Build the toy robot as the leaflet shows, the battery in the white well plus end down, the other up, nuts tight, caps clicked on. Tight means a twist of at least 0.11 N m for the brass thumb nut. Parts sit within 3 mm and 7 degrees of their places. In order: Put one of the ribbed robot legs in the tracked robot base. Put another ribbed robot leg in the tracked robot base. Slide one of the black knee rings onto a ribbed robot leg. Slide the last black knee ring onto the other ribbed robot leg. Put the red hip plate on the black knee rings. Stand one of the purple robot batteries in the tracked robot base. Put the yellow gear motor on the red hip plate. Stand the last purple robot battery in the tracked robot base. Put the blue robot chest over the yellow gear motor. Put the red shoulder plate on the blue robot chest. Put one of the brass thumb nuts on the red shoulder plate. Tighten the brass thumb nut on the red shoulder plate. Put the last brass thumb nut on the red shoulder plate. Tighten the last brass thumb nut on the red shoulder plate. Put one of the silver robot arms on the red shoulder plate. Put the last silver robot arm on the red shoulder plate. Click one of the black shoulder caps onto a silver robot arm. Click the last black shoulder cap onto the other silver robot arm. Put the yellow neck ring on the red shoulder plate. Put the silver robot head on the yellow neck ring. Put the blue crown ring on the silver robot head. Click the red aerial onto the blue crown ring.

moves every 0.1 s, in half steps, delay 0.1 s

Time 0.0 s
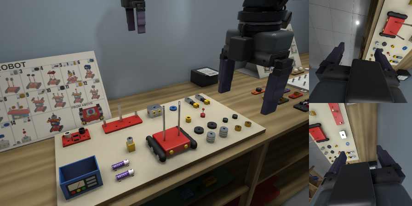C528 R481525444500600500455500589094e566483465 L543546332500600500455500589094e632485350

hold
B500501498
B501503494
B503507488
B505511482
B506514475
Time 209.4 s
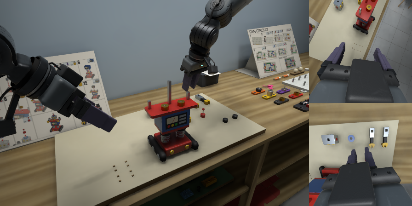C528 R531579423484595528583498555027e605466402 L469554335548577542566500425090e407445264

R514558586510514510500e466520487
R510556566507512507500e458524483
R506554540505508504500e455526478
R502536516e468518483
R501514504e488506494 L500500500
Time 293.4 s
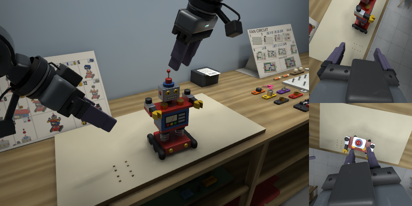C528 R516537368470592526566500575046e611474391 L469554335548577541566500424090e407445264

R578496499e507408586
R570500494e487408578
R558502495e469420566
R542500500e462442547
R523500501e481472521
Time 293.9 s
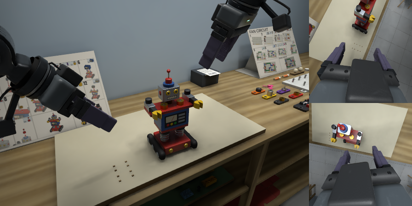C528 R536536366470592526567500575070e610451413 L469554335548577542566500425090e407445264

Re498496501
R503502498499500498500e505502497
hold
hold
hold
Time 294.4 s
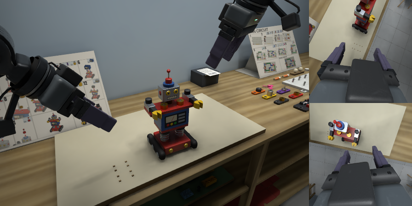C528 R539536367470592526567500575070e607447416 L469554335548577542566500425090e407445264

hold
hold
hold
hold
hold
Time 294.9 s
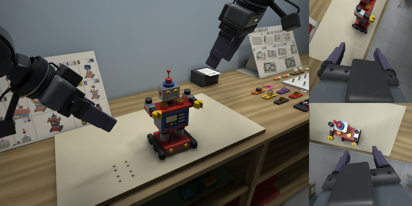C528 R539536367470592526566500575070e608447415 L469554335548577542566500425090e407445264

hold
hold
hold
hold
hold
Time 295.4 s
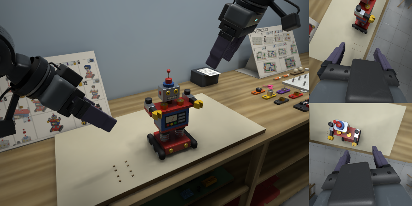C528 R539536367470592526566500575070e608447415 L469554335548577542566500425090e407445264

done
